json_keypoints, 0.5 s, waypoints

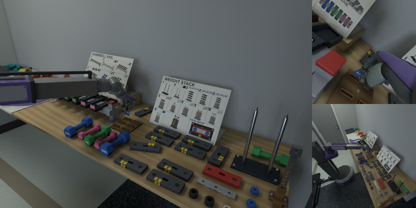R 799 -338 72, 0 0 -100, 100 -10 0, 0, tips 15 39 122, 24 54 121, 7 53 123, -8 28 65, -17 31 57. Base. Camera -129 -1003 630, 81 41 -41, 46 -89 2
{"arm": {"points": [800.0, -337.2, 192.2, 789.4, -336.5, 72.2, 809.3, -338.5, 72.1], "thumb": [15.3, 38.9, 121.5], "index": [23.9, 54.2, 120.7], "middle": [7.0, 53.0, 122.8], "ring": [-7.7, 27.9, 65.4], "little": [-16.9, 31.1, 57.1]}, "base": [0.0, 0.0, 0.000]}

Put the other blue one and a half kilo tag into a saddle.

{"arm": {"points": [796.3, -314.2, 282.4, 785.7, -313.5, 162.5, 805.6, -315.5, 162.3], "thumb": [16.1, 49.1, 117.2], "index": [22.9, 50.1, 119.2], "middle": [6.0, 45.6, 118.9], "ring": [-8.6, 29.0, 63.1], "little": [-16.6, 31.4, 57.3]}, "base": [0.0, -0.1, 0.000]}
